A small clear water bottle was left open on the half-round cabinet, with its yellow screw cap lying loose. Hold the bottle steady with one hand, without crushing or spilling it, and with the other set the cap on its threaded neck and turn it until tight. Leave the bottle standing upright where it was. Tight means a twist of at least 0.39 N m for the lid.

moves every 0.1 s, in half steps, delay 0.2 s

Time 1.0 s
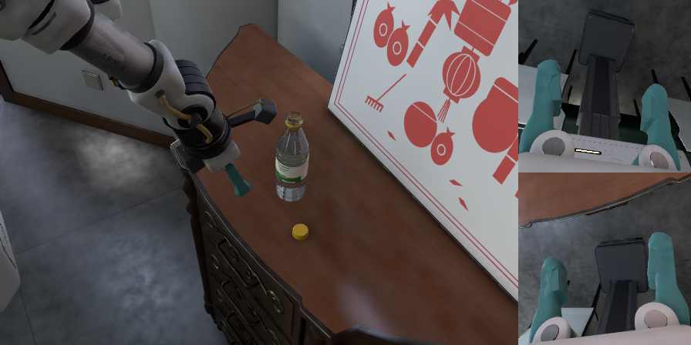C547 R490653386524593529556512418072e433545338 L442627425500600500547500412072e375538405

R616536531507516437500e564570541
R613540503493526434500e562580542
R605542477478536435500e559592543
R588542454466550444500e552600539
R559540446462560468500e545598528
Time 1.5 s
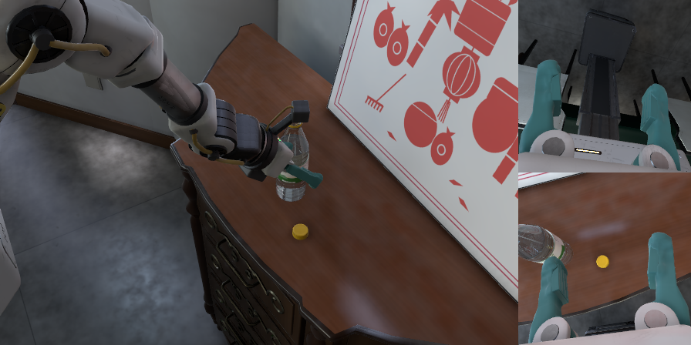C547 R519663394570567526545488411072e449561348 L442627425500600500547500412072e375538405

R524540455469562498500e535584516
R496540475483558524500e528568505 L496498499
R477540499498550544500e523558500
R467536516509542554500
R459530533518534559500
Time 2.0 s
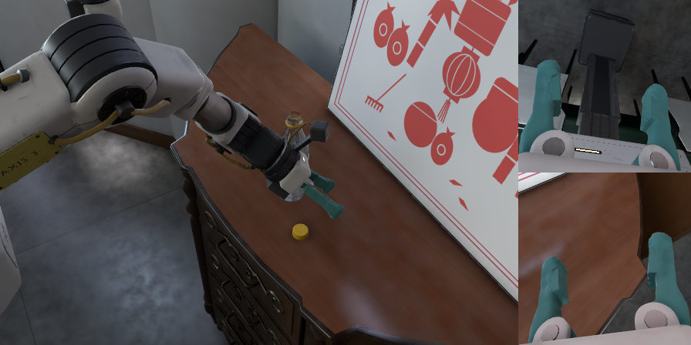C547 R529674385574562474499462408072e460583354 L442627425500600500547500412072e374538405

R459522541526526560500e514538490
R459514547531518557500e512534489
R464504549534512550500e510530489
R469496547534510543500e507526492
R478490541532506536500e504520495
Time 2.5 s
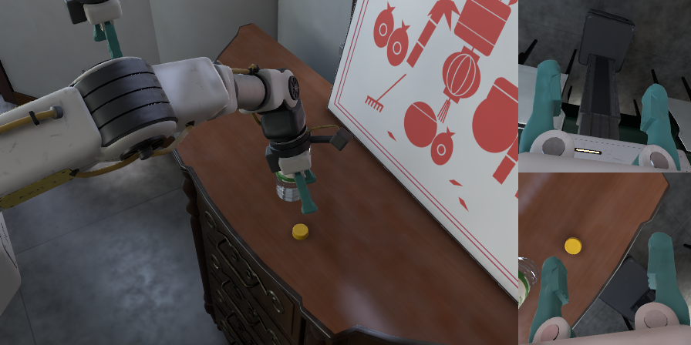C547 R520680395527593476492477403072e464593352 L442627425500600500547500412072e375538405

R482488534529504527500
R489488526521502518500
R493492514513502511500
hold
hold
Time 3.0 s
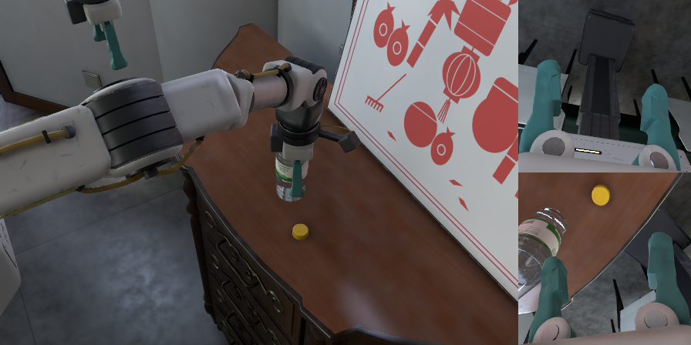C547 R515678404501600498491499400072e466597350 L442627425500600500547500412072e375538405

hold
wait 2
R497496497
R495494496
hold
hold
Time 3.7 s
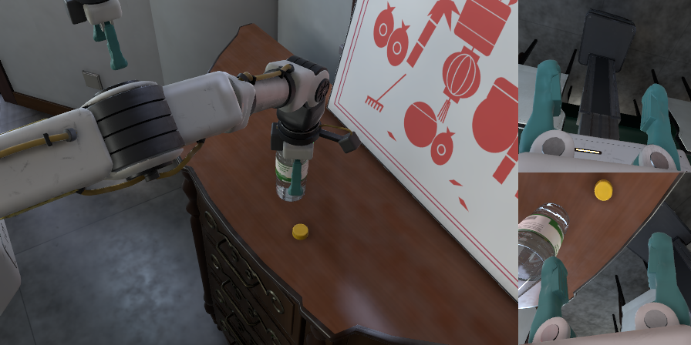C547 R515678405500600500490500400072e466598349 L442627425500600500547500412072e375538405

hold
R498502499 L498502499
R498512499e499516504 L498512499e502514501
R496526499e499530504 L498526499e502530501
R496540499e499544502 L496540499e502542501
R498550499e499554504 L498552499e506546502
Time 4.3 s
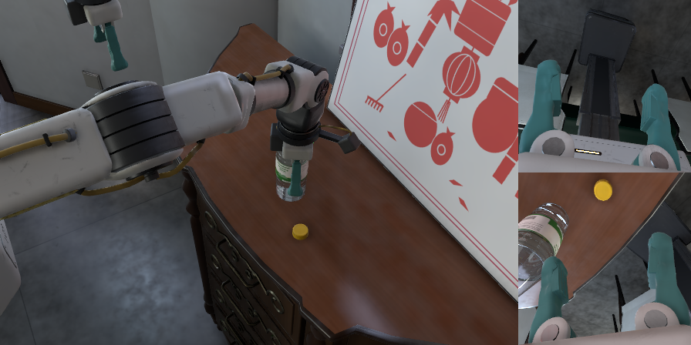C547 R515679405500600500490500400072e466598349 L442628425500600500547500412072e375538405

R498554499e499556504 L498556499e508548503
R498546499e499552502 L499548497e504546501
R498542499e499548502 L497542497e502544501
R496540499e499546502 L496540499e500544500
R496542499e499546502 L496542499e502546501
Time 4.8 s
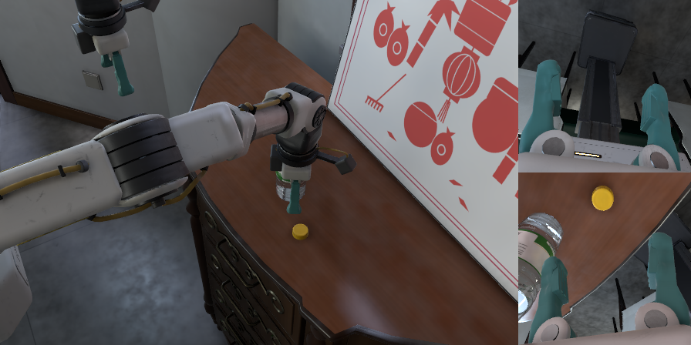C547 R515691405500600500490500400072e466610350 L442641425500600500547500412072e376550405

R498540499e499546502 L498540499e502546501
R498540499e499546502 L498540499e502546501
R498532499e500542500 L498534499e498544499
R497518497e501528498 L498520499e498532499
hold
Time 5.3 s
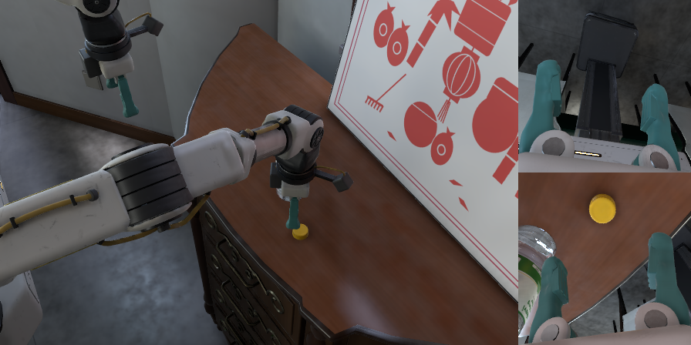C547 R515703405500600500490500400072e466622350 L442652425500600500547500412072e375561405

hold
hold
R498500499
hold
R500502500500500500479
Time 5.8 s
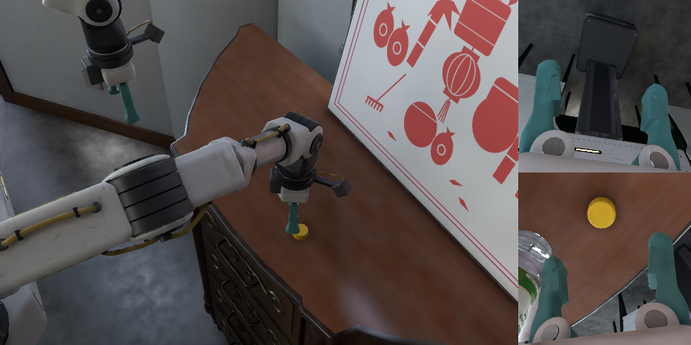C547 R515705404500600500490500400072e466625349 L442654425500600500547500412072e375565405

R510520497
R518540496
R518554498
R511558498
R503546497
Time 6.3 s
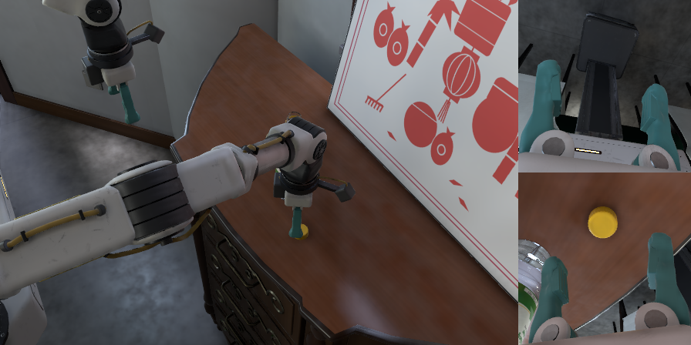C547 R516708404500600500490500400072e465630351 L442654425500600500547500412072e375565405

R499530497 L496498499
R496512499
hold
R499498497
hold
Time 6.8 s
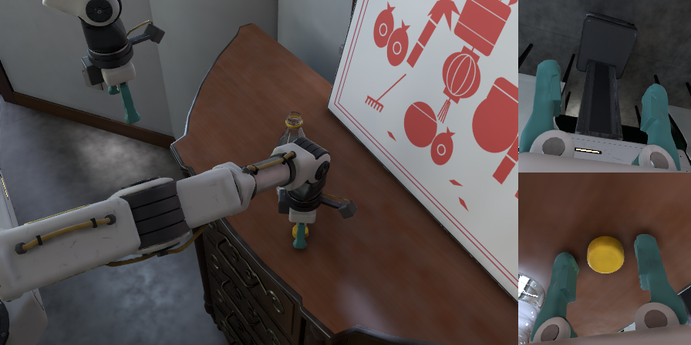C547 R519719404499600500490500400051e463641355 L442654425500600500547500412072e374565405

hold
hold
R496498499500500500460
R496498499500500500460
R496498499500500500460
hold
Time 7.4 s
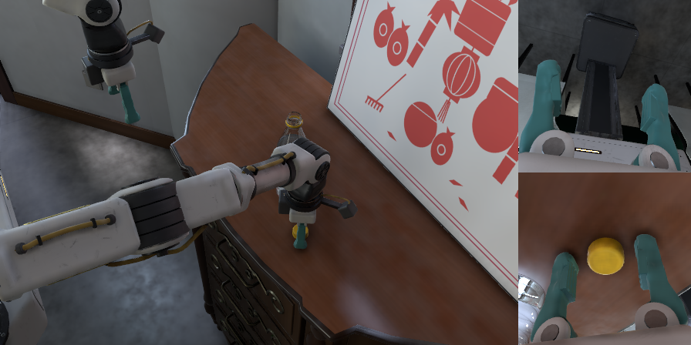C547 R519720404500600500490500400051e463641355 L442654425500600500547500412072e375565405

R497498497500500500460
R497498497500500500490
R496488499500496500490 L504502499502502494500
R496472499500492500490 L516508501505504487500
R492446499501488498500 L533518503508506477500
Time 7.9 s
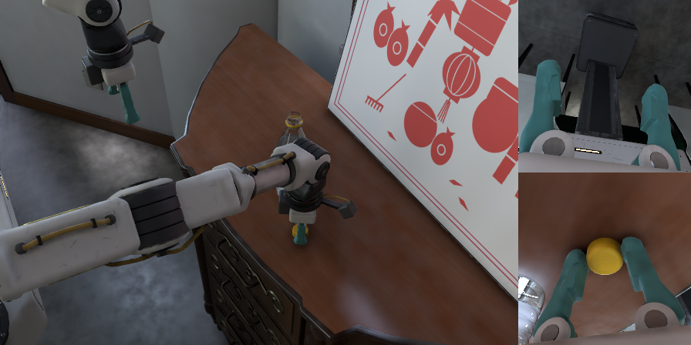C547 R519720404500600500490500400030e463641355 L442655425500600500547500412072e375565405

R485420499500486500500 L549530504509508467500
R479404499500482500500 L561536506511510462500
R474400502499482502500 L565536507513510462500
R468402508499482502500e493426483 L566536506513510462500
R464402513499482502500e487430489 L566536506512512460500
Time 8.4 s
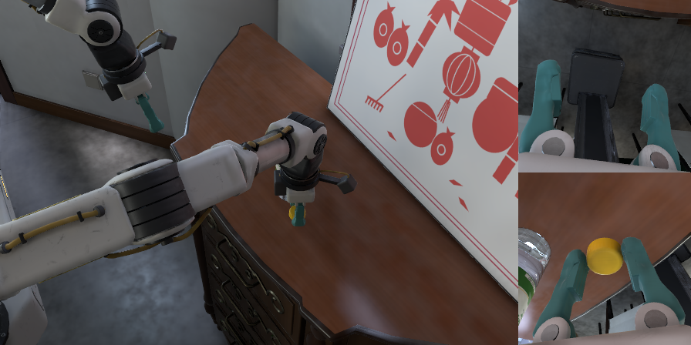C547 R516703404501600500503500400030e466626349 L453662426524597506541496409072e377566406

R462404519499482502500 L565536507512512460500
R463406523499480502500 L563536507512510460500
R466410533500480500500 L563536507512510460500
R471410541500482500500 L564536505514510460500
R478416545500482500500 L563538507514510460500
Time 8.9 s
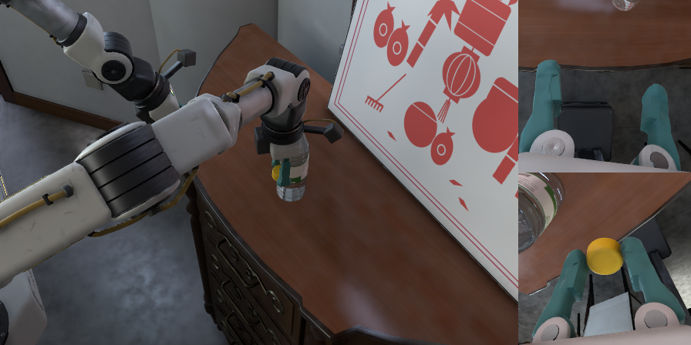C547 R508679409500600500519500402030e464609346 L471671428555582512530493405072e389570409

R486428546499482502500 L562538504512512460500
R492448542500482500500 L562538504511512462500
R497470533500486500500 L561538506511510462500
R499486521500492500500 L556538504512510460500
R497494508500496500500 L550534502512510460500
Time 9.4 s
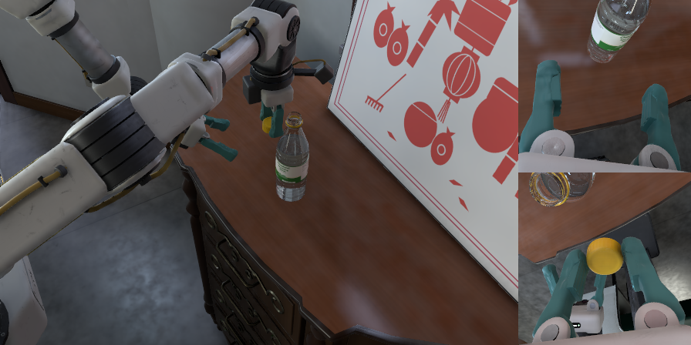C547 R505661420500600500534500406030e459607354 L488682429580559512519495402072e405582417

L537528502512510464500
L523518500510508472500
L511510499506506481500
hold
L498500499501500496500
